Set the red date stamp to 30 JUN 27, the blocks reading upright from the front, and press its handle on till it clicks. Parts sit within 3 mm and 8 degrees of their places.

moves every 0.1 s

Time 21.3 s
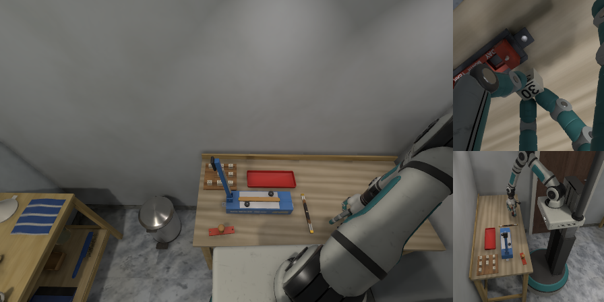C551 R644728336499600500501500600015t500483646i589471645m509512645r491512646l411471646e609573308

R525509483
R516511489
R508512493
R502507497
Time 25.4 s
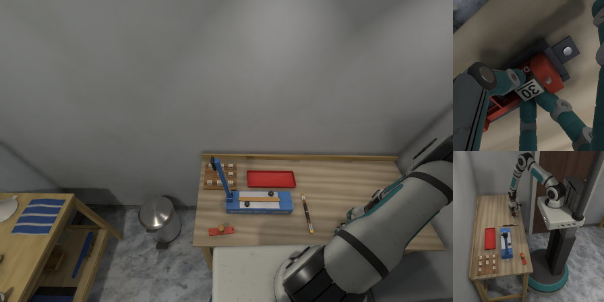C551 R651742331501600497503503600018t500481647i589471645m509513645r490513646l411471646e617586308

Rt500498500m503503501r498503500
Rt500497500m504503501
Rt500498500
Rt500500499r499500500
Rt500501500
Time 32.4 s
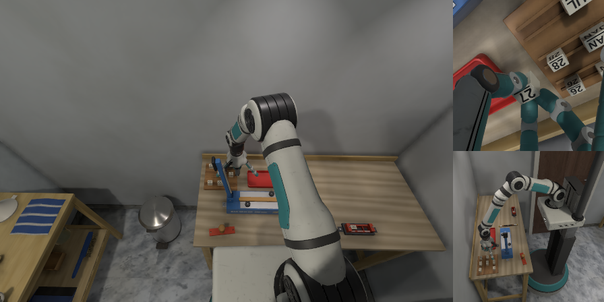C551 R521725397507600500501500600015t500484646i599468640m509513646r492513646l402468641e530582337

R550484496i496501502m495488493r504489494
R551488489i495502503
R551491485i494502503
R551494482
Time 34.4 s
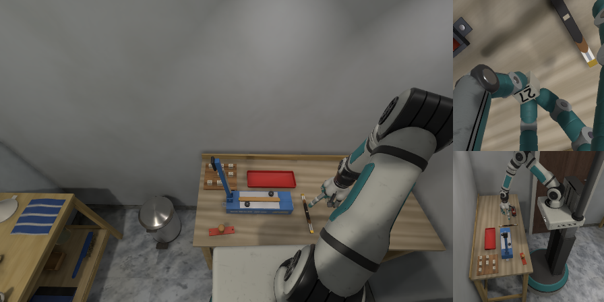C551 R624721353506600500501500600015t500484646i589471645m509513646r491513645l410471645e592566318

R546504475t500515491m497487493r502488494l501500501
R546505474
R546506475
R546508475
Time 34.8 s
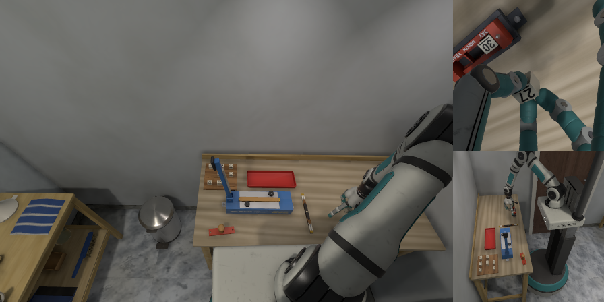C551 R644723343506600500501500600015t500484646i589471645m509513646r491512645l411471645e603570311

R544510476
R540512477
R536512480m498487494r502489495
R528512484
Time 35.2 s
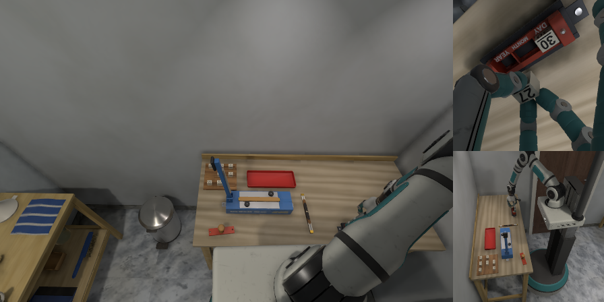C551 R659728335506600500501500600015t500484646i589471645m509512646r491512645l411471646e614577305

R521512488
R512512492
R506510496
R502506498
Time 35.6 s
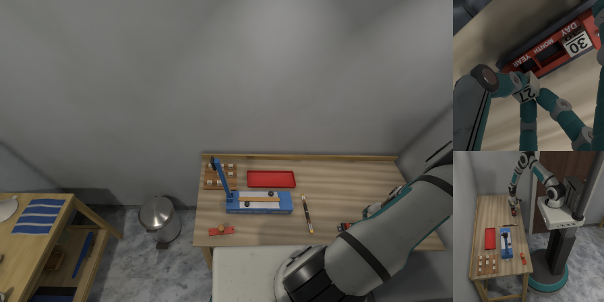C551 R666734331506600500501500600015t500484646i589471645m509512646r491513646l411471646e618583303

hold
hold
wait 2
R498499499
R497499499
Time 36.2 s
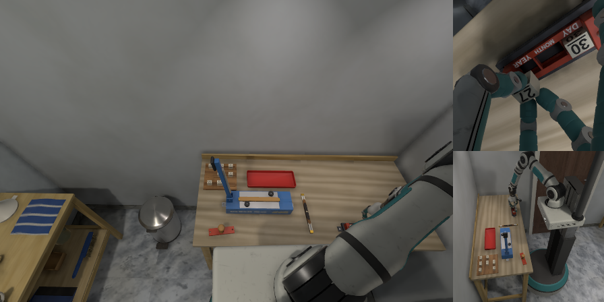C551 R666734331507600500502500600015t500484646i589471645m509512646r491513646l411471646e618584304

hold
hold
hold
R499499499500499500500t500516491m499487494r501488495
R498500499499498501500
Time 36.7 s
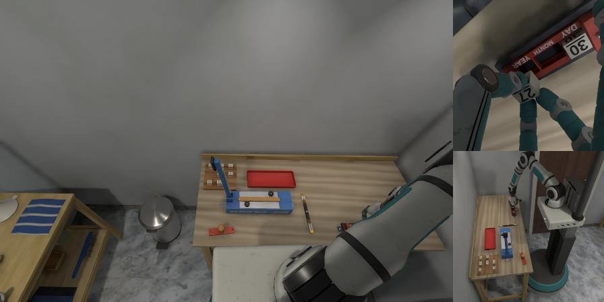C551 R665734331506600500501500600015t500484646i589471645m509512646r491512646l411471646e618584304

R498502499499498502500
R499504499
R500504499
R499504499
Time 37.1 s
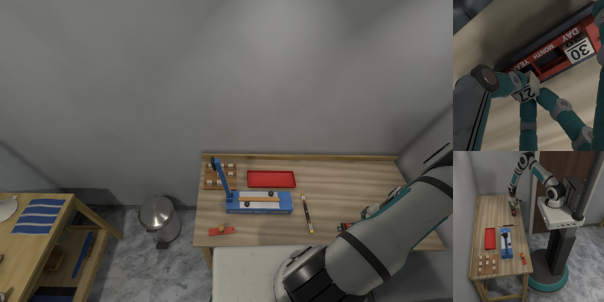C551 R665736331505600499499501600015t500484646i589471645m509512646r491512646l411471646e619585304

R499505499
R499505499
R499505499
R499504500
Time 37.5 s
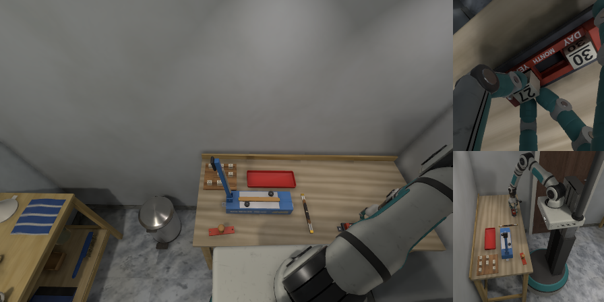C551 R665739331505600499499501600015t500484646i589471645m509512646r491512646l411471646e620587304

R499504500
R499504499
R498505499
R498506499
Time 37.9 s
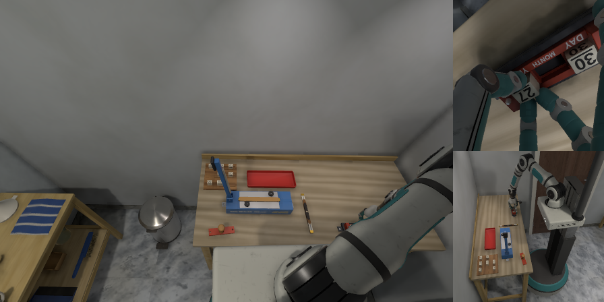C551 R665741331505600499499501600015t500483647i589471645m509512646r491512645l411471646e620589305

R498504499
Rt500517490m500487495r499490496
hold
hold
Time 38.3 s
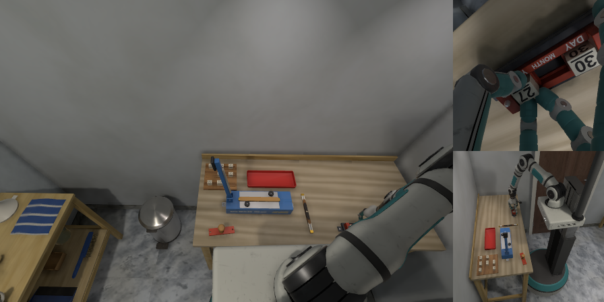C551 R665742331505600499499501600015t500483647i589471645m509512647r492511645l411471646e621590305

hold
Rm500487494r497490497
R499499499500500500500
hold
hold
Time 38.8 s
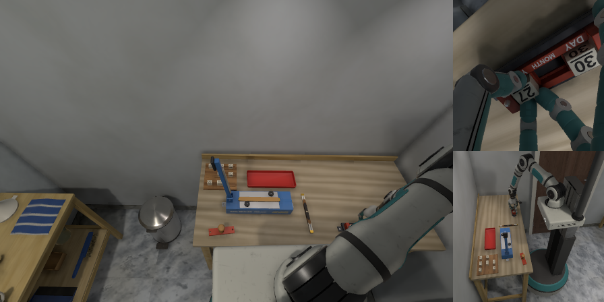C551 R665741331506600499499501600015t500483647i589471645m509512647r491512645l411471646e620589305

hold
hold
R499499499500500500500
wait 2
Rt500518489m501487494r497490496
Rt500512493m499493496r500495498
R499501499t500503498m500498499r500498499
R499502499500501501500t500499500m501500500r499500500
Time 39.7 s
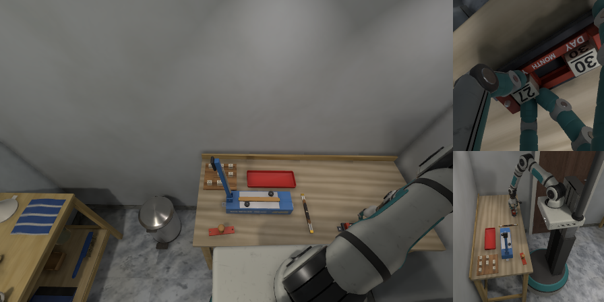C551 R665742331506600499499501600016t500483647i589471645m509513646r492512645l411471646e620590305

Rm501500500r499501500
Rt500499500m501501500
Rm501501500r498501501
Rt500497500m503503500r496503501
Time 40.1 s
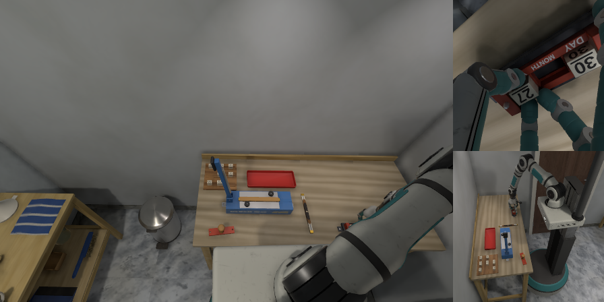C551 R665742331505600499500501600019t500481647i589471645m510514647r492513645l411471646e621590305

Rt500497499r495503500
hold
Rt500500499m501501500r496502500
Rt500501500
Rr497501501
hold
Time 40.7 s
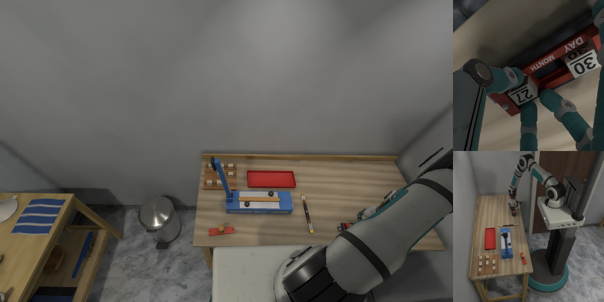C551 R665742331505600499500501600025t500479646i589471645m512516646r488517645l411471646e621590305

R498499499
Rt500498500i509497495m502502500r496502501l491497495
Ri515495491r496503502l487496492
R499496500i518494488m501502500r496503502l484495489
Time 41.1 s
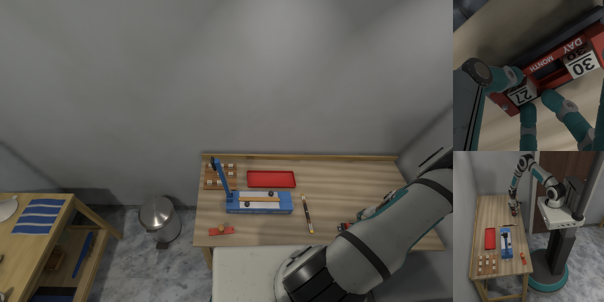C551 R664742331505600499500501600030t500477646i599468640m513517646r486519646l402468640e621590305

R499487500i514495490l487496491
R496478501i510497492l490497493
R489472504r500500501l493498495
R479473510r502499499l496499496
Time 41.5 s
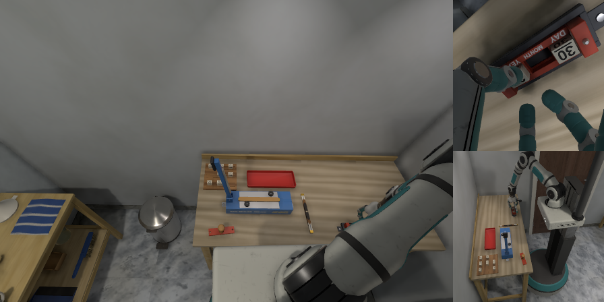C551 R662733333505600499500501600032t500477646i611464630m513518646r484520648l389464631e617583305

R466480518r503498499
R456489524l498499498
R452494526i501500499l498499498
R451496526500500501500l496499496
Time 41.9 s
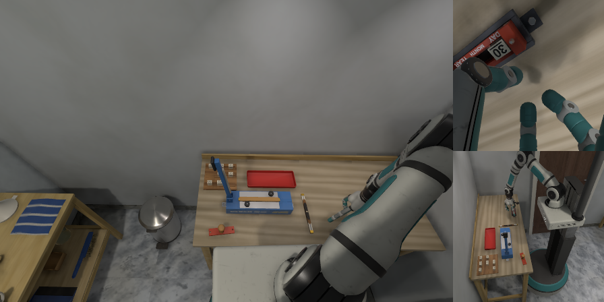C551 R646729341505600499500501600030t500477646i612464630m513518646r486518647l389464631e608575311

R451496525l498499498
R451496525
R451496525501500501500
R452496525
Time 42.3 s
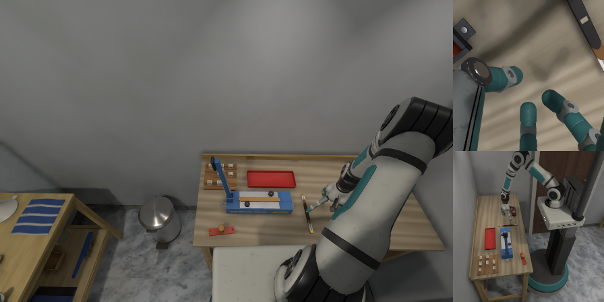C551 R625728352504600499500501600030t500477646i613464629m513518646r486518647l387463629e596572319

R452496524
R451497524500500502500
R451497524
R452496524
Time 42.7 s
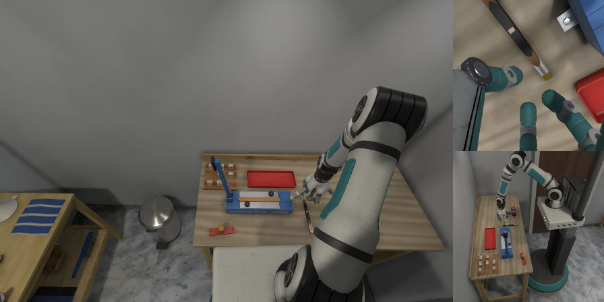C551 R602726364503600499500501600030t500477646i613464629m513518646r486518647l387463629e584571326

R452497524501500501500
R451498524
R451498524
R452498523500500502500
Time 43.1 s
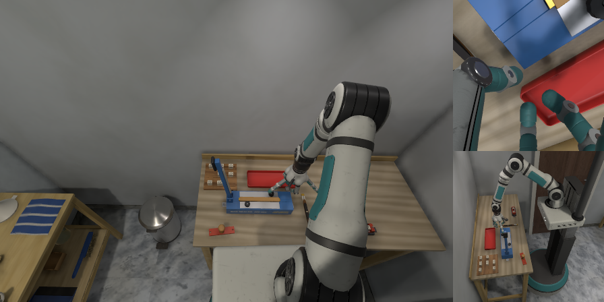C551 R581725375502600499500501600030t500477646i613464629m513518646r486518647l387463629e570571331

R452499523
R452500523
R452500524501500501500
R452500524
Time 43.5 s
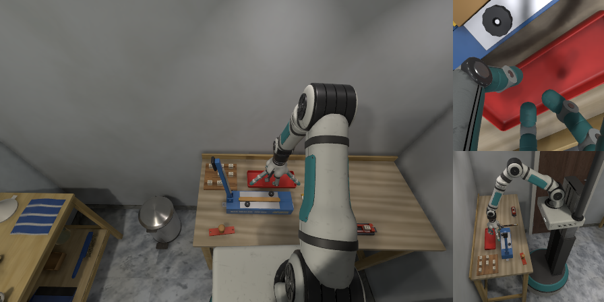C551 R560726385501600500500500600030t500477646i613464629m513518646r486518647l387463629e558573335

R451501523
R451502523
R452502523
R453501523
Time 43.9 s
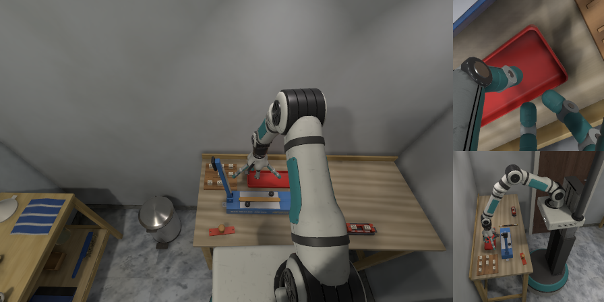C551 R539727395501600500501500600030t500477646i613464629m513518646r486518647l387463629e545579338

R452501523
R452501523
R452502522
R454502522
